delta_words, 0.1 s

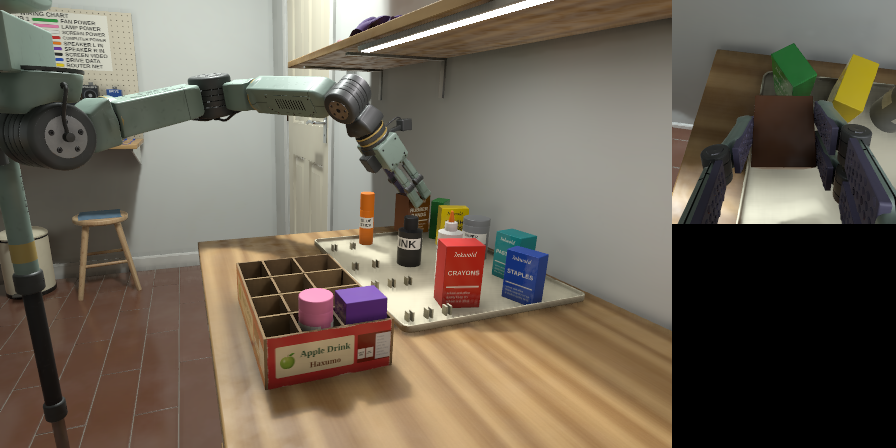R 163 170 900, 57 77 29, 45 0 -89, 47. Base. Camera 1082, 0 26 97, 100 -2 0

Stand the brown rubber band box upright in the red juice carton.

R left 8 up 39 near 14 cw 4 close 9 B500500500
